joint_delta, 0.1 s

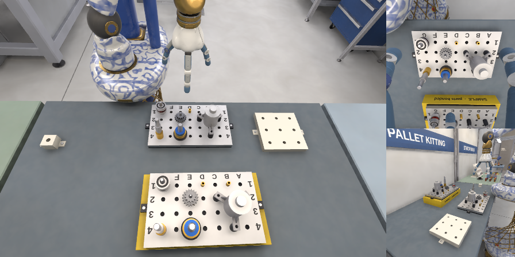R joints -128 18 -85 113 19 67 -25, 272 289 1124, 0 -1 -100, 50 86 -1, 142, tips 0 -82 146, 71 41 147, -71 41 147. Torso joints 593. Base. Camera 743 270 1525, -53 6 -85, 4 100 5

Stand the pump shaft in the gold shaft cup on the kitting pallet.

done
